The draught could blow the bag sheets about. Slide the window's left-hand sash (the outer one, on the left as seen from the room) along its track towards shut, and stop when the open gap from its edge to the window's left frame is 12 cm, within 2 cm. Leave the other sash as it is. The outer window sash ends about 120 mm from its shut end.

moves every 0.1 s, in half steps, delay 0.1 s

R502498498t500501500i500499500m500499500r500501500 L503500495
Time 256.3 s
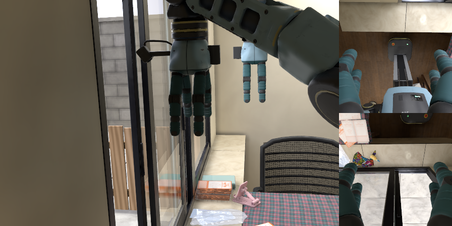C512 R554542494500600500479500402112t519434631i519566631m481566631r481434631e624515506 L508537407500600501520499598111t519566631i519434631m481434631r481566631e557518360

R497502496502496502500t500512500i500488500m500488500r500512500
R489508495507490505500
R475518495514482510500t500511500i500489500m500489500r500511500
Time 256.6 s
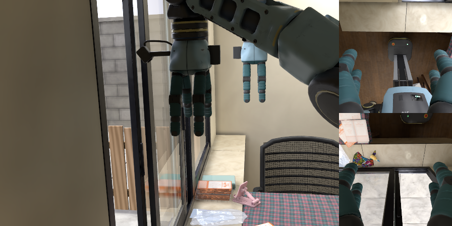C512 R554542494500600500480500402111t519437631i519564632m481564632r481436632e624515506 L508537406500600501520499598111t519566631i519434631m481434631r481566631e557518360

R463528495520474513500t500510499i500490499m500490499r500510499
R455534494525468517500t500511500i500490500m500490500r500510500
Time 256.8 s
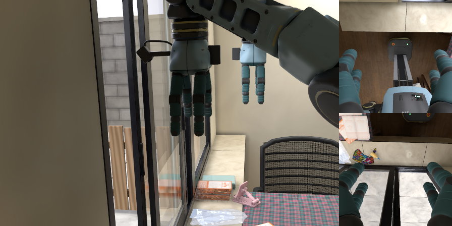C512 R552543494498600503484503401093t519446631i519555632m481555632r481445632e623515506 L508537406500600501520499598111t519566631i519434631m481434631r481566631e557518360

R451536495529464518500t500511500i500489500m500489500r500511500e481510511
R451536495529464520500t500512500i500489500m500489500r500511500e480516517
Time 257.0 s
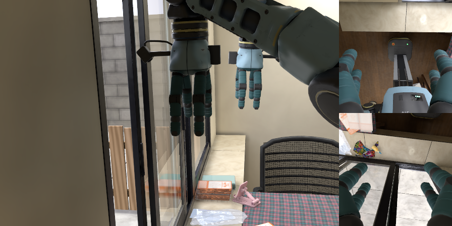C512 R548546494493599509493509401081t519452631i519550631m481550631r481450631e622515506 L508537406500600501520499598111t519566631i519434631m481434631r481566631e557518360

R451536495527462520500t500512500i500489500m500489500r500511500e482516517
R451536495527462520500t500505500i500490500m500490500r500510500e482516519
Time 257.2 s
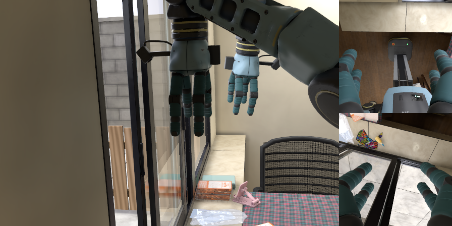C512 R543549494487598517503517402069t519458631i519544631m481544631r481456631e621516507 L508537406500600501520499598111t519566631i519434631m481434631r481566631e557518360

R451536497527462518500t500504500i500496500m500496500r500504500e481520521
R451536497527464520500t500502500i500495500m500495500r500505500e481520521
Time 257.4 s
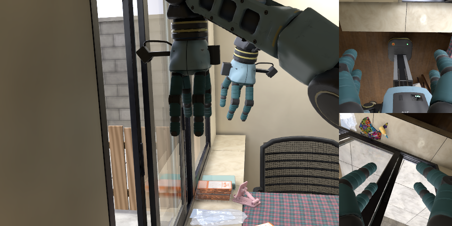C512 R539552494480595523512525404056t519465631i519538631m481538631r481462631e620518508 L508537406500600500520499598111t519566631i519434631m481434631r481566631e557519360

R449536495527464520500t500508499i500491499m500491499r500509499e484516514
R449538495527464520500t500501500i500499500m500499500r500501500
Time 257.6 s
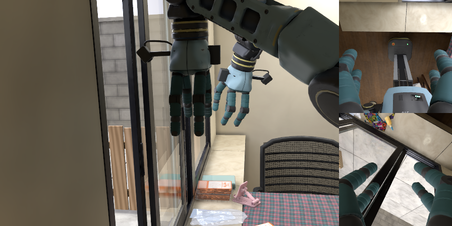C512 R534555494472592527521534408054t519466631i519536631m481536631r481464631e618519510 L508537406500600501520499598111t519566631i519434631m481434631r481566631e557518360

R451538495527462518500i500499500m500499500r500501500
R451538497527462518500i500502500m500502500r500498500
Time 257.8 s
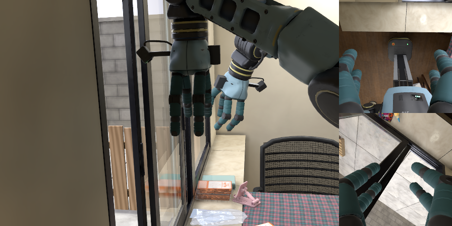C512 R529558494464588531528542414045t519470631i519531631m481531631r481469631e617520511 L508537406500600501520499598111t519566631i519434631m481434631r481566631e557518360

R451536497527462520500
R451538497527464520500
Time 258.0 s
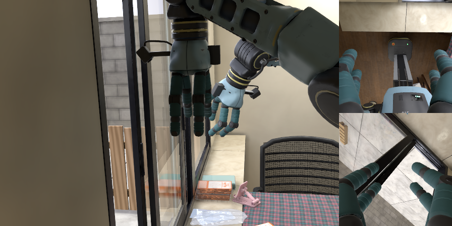C512 R525562494456583534535550421049t519467631i519532631m481532631r481468631e616521512 L508537406500600501520499598111t519566631i519434631m481434631r481566631e557518360

R451538497527464520500
R451538497527464518500
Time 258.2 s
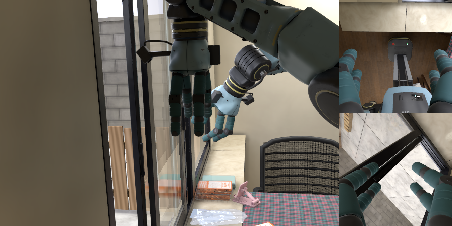C512 R520565494448578535540558429050t519467631i519533631m481533631r481467631e615522512 L508537406500600501520499598111t519566631i519434631m481434631r481566631e557518360

R451538499527462518500
R451538499527462518500
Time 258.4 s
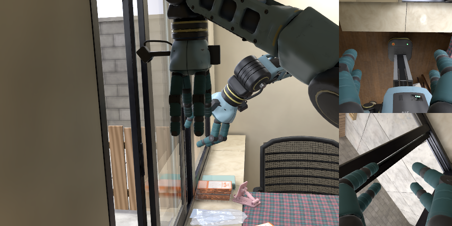C512 R516568494441572535543566438050t519467631i519533631m481533631r481467631e614523513 L508537406500600501520499598111t519566631i519434631m481434631r481566631e557518360

R451538499527462520500
R451538499527462520500
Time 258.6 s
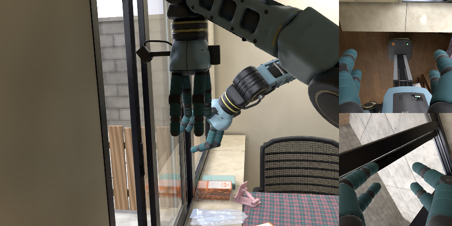C512 R511571494433566534546572449050t519467631i519533631m481533631r481467631e613524514 L508537406500600501520499598111t519566631i519434631m481434631r481566631e557518360

R449538499527462520500e476530518
R449538499527462520500
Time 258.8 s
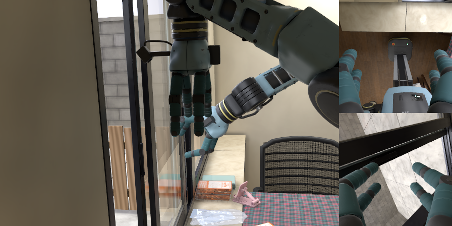C512 R506574494426560531547579460050t519467631i519533631m481533631r481467631e612526515 L508537406500600501520499598111t519566631i519434631m481434631r481566631e557518360

R449540499527464520500
R456536500525468517500
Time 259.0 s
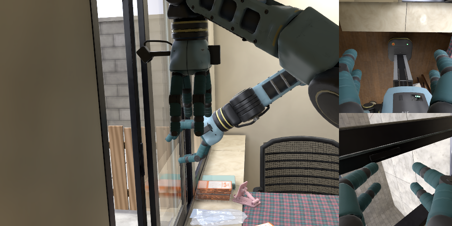C512 R502577494420554528546584471050t519467631i519533631m481533631r481467631e610528516 L508537406500600501520499598111t519566631i519434631m481434631r481566631e557518360

R465530499520472515500
R480518499514480510500
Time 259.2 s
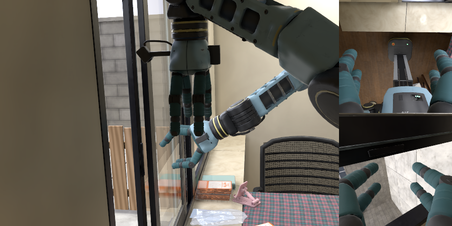C512 R497581494415547523544588482050t519467631i519533631m481533631r481467631e607531518 L508537406500600501520499598111t519566631i519434631m481434631r481566631e558518360

R492508497
R498502498
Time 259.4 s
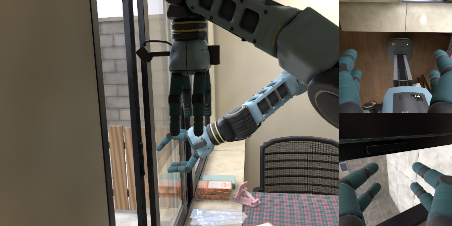C512 R495583494412543520542590490050t519467631i519533631m481533631r481467631e606533519 L508537406500600501520499598111t519566631i519434631m481434631r481566631e558518360

hold
R502498498
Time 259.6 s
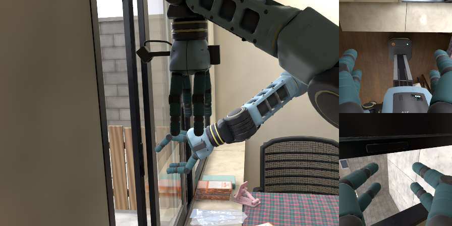C512 R494583494411542518542591492050t519467631i519533631m481533631r481467631e606534519 L508537407500600500520499598111t519566631i519434631m481434631r481566631e558518360

hold
hold
hold
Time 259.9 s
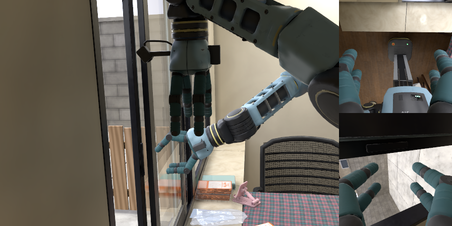C512 R494583494411542518541591491050t519467631i519533631m481533631r481467631e606534519 L508537406500600501520499598111t519566631i519434631m481434631r481566631e558518360

R504496497
R503496495
R503496495
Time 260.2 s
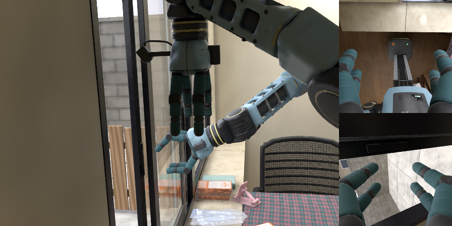C512 R494583494411542518541591491050t519467631i519533631m481533631r481467631e606534519 L508537406500600500520499598111t519566631i519434631m481434631r481566631e558518360

hold
hold
R488508516
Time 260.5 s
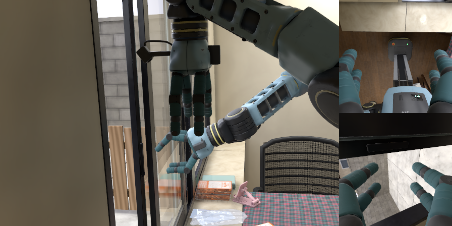C512 R494583494411542518541591491050t519467631i519533631m481533631r481467631e606534519 L508537406500600501520499598111t519566631i519434631m481434631r481566631e558518360

R475516536
R458526548
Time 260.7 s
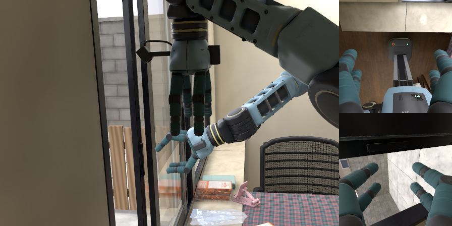C512 R494583494411542518541591491050t519467631i519533631m481533631r481467631e606534519 L508537406500600501520499598111t519566631i519434631m481434631r481566631e557518360

R452528547
R453526535
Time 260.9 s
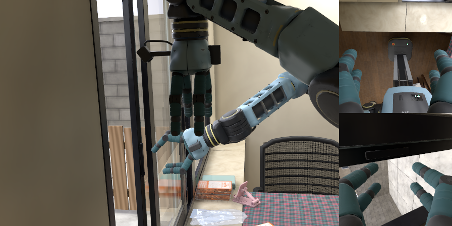C512 R491585498411543518542591491050t519467631i519533631m481533631r481467631e604535520 L508537406500600501520499598111t519566631i519434631m481434631r481566631e558518360

R458522520
R471516508
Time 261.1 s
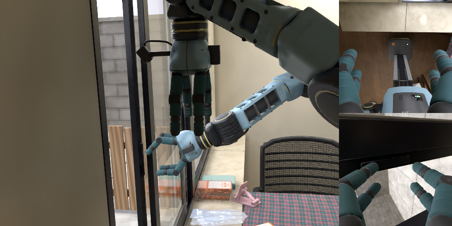C512 R486588502411543518542590491050t519467631i519533631m481533631r481467631e601537519 L508537407500600500520499598111t519566631i519434631m481434631r481566631e558518360

R482510501
R490502487
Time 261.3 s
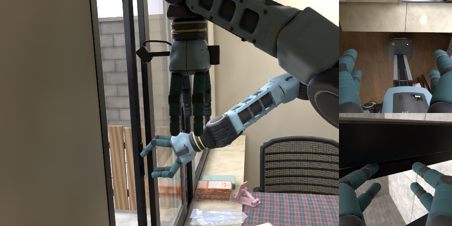C512 R483590504411543518542590491050t519467631i519533631m481533631r481467631e599538519 L508537407500600500520499598111t519566631i519434631m481434631r481566631e558518360

R490500473
R489500453500494500500
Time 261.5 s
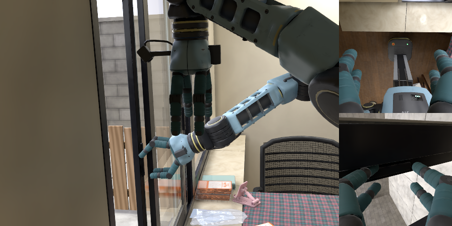C512 R482590504411542519541591491050t519467631i519533631m481533631r481467631e598538519 L509537407500600500520499598111t519566631i519434631m481434631r481566631e558518360

R484500432502490500500
R480500406502480500500e470506486
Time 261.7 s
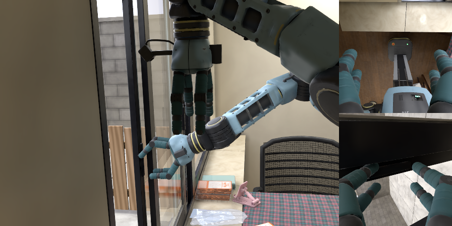C512 R482590503411542519541591490049t520467631i519533631m481533631r481467631e596538518 L509536408500600500520500598111t519566631i519434631m481434631r481566631e557518360

R478500388504472499500e467508484
R477500382504466497500
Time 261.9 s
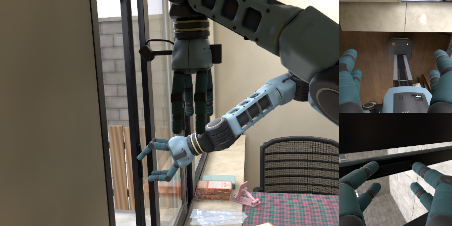C512 R481590498411542516541591491049t520468631i519533631m481533631r481467631e594538516 L509536408500600500520500598111t519566631i519434631m481434631r481566631e557518360

R479500384502462498500
R480500388502462498500t498498500e471508484
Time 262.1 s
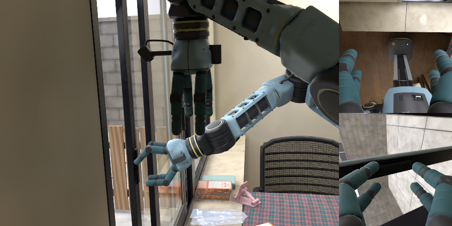C512 R479590488409541509541591495049t520468631i519533631m481533631r481467631e592539515 L509537407500600500520500598111t519566631i519434631m481434631r481566631e557518359

R481502396502464498500t497497501e469512484 L500500500
R482502404502472500500e467510481
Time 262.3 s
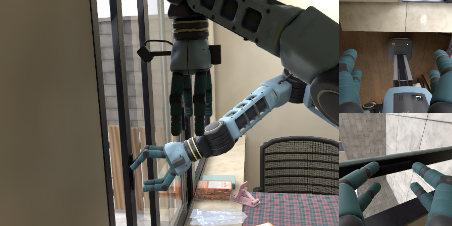C512 R477590479409542500542591500048t520469631i519533631m481533631r481467631e589539514 L508537406500600501520499598111t519566631i519434631m481434631r481566631e557518359

R486502413502478500500
R485500425t497497501
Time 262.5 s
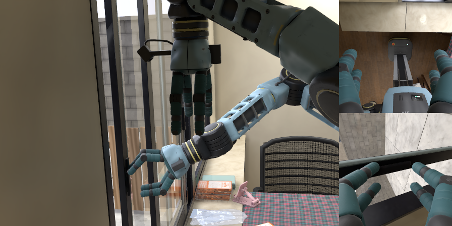C512 R476590472409542493542591503049t519468631i519533631m481533631r481467631e587540513 L509536407500600500520500598111t519566631i519434631m481434631r481566631e557518360

R489500441t497496501
R501496464
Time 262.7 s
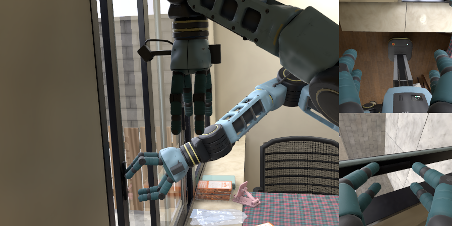C512 R475590466410541489541591505049t519468631i519533631m481533631r481467631e584540511 L509537407500600500520500598111t519566631i519434631m481434631r481566631e557518360

R512494484
R514492496t499496500
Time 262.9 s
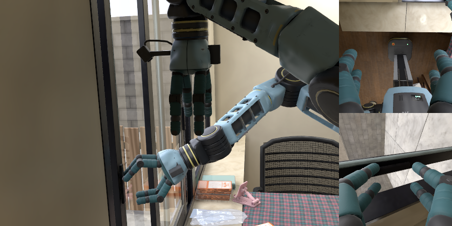C512 R475590463410542489541591505049t517468631i519533631m481533631r481467631e583540509 L508537407500600500520499598111t519566631i519434631m481434631r481566631e557518360

R514492498500496500500
hold
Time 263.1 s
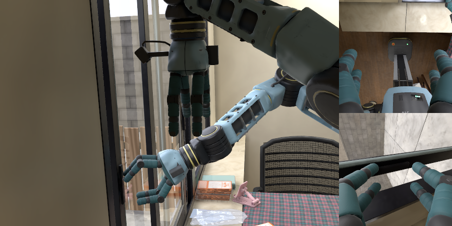C512 R475590463410542488542591506051t517466632i519533631m481533631r481467631e584540510 L508537407501600500520499598111t519566631i519434631m481434631r481566631e557518360

hold
R502498498t502501500 L503500495
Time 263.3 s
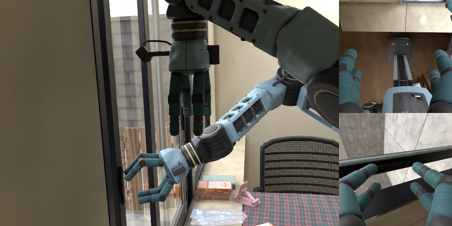C512 R476589462410542487542591506052t516464631i519533631m481533631r481467631e585540511 L508537407500600500520499598111t519566631i519434631m481434631r481566631e558518360

Rt502503500
hold
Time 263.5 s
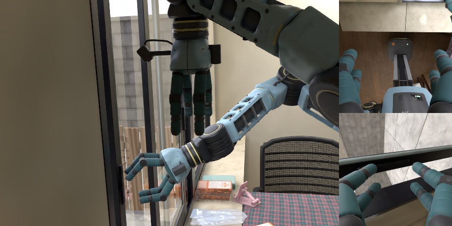C512 R476589462410542487541591506053t517464631i519533631m481533631r481467631e585540511 L508536406500600501520499598111t519566631i519434631m481434631r481566631e558518360

hold
R525490503t500494500i500506500m500506500r500494500
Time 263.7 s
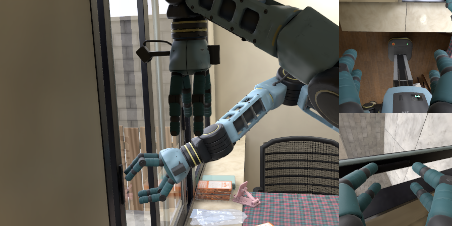C512 R476589462410542487542591506051t518466631i519533631m481533631r481467631e585540511 L508537406500600501520499598111t519566631i519434631m481434631r481566631e558518360

R546480508t500482500i500518500m500518500r500482500
R566468511t500471500i500530500m500530500r500470500
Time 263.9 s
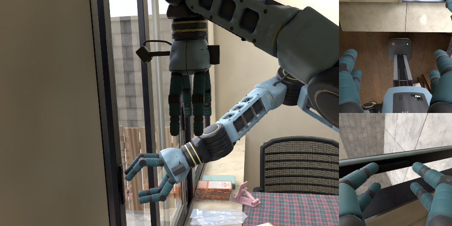C512 R477589462410542487542591506051t518466631i519533631m481533631r481467631e585539511 L508537406500600501520499598111t519566631i519434631m481434631r481566631e558518360

R576464511t500475500i500528500m500528500r500472500
R572464508 L504500499
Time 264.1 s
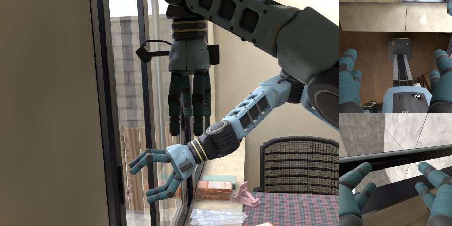C512 R482587464410542487541591506079t518451632i519547632m481547632r481453632e590538514 L508537406500600501520499598111t519566631i519434631m481434631r481566631e558518360

R560472508t500493499i500509499m500509499r500491499
R537482503
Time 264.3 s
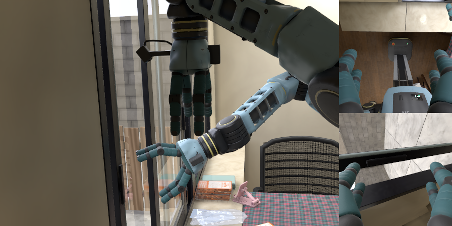C512 R488584465410542487541591506110t518437632i519563632m481563632r481437632e595537517 L508537406500600501520499598111t519566631i519434631m481434631r481566631e557518360

hold
hold
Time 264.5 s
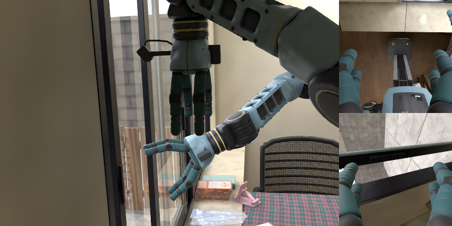C512 R492582465410542487541591506112t518435631i519566631m481566631r481435631e599537518 L508537407500600501520499598111t519566631i519434631m481434631r481566631e557518360

hold
hold
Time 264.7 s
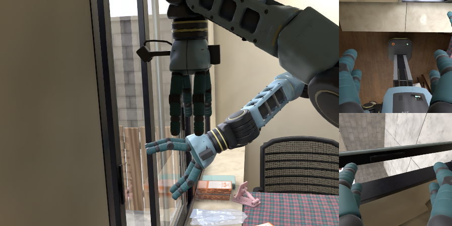C512 R492582465410542487542591506112t518434631i519566631m481566631r481434631e599536518 L508537407500600501520499598111t519566631i519434631m481434631r481566631e557518360

hold
hold
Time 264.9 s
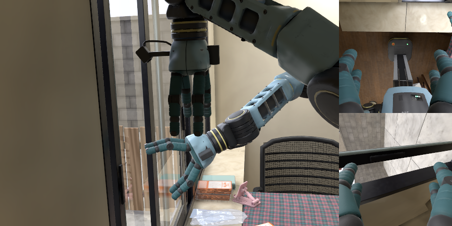C512 R492582465410542487542591506112t518434631i519566631m481566631r481434631e599536518 L508537406500600501520499598111t519566631i519434631m481434631r481566631e557518360

hold
hold
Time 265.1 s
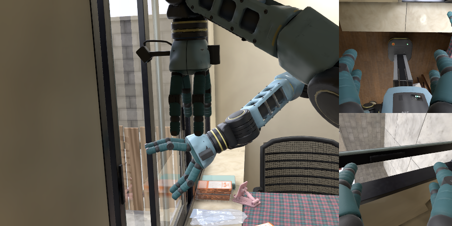C512 R493582465410542487542591506112t518434631i519566631m481566631r481434631e599536518 L508537407500600501520499598111t519566631i519434631m481434631r481566631e557518360

hold
hold
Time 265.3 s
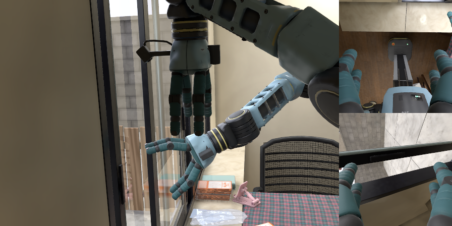C512 R493582465410542487542591506112t518434631i519566631m481566631r481434631e599536518 L508537407500600501520499598111t519566631i519434631m481434631r481566631e557518360

hold
hold
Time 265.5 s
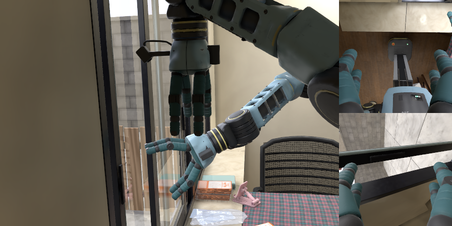C512 R492582465410542487542591506112t518434631i519566631m481566631r481434631e599536518 L508537407500600501520499598111t519566631i519434631m481434631r481566631e557518360

hold
hold
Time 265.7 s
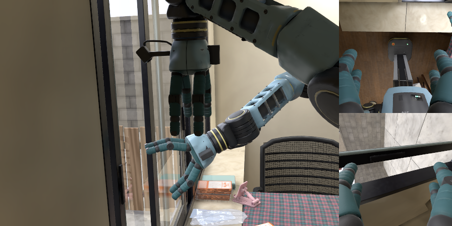C512 R492582465410542487542591506112t518434631i519566631m481566631r481434631e599536518 L508537407500600501520499598111t519566631i519434631m481434631r481566631e557518360

done
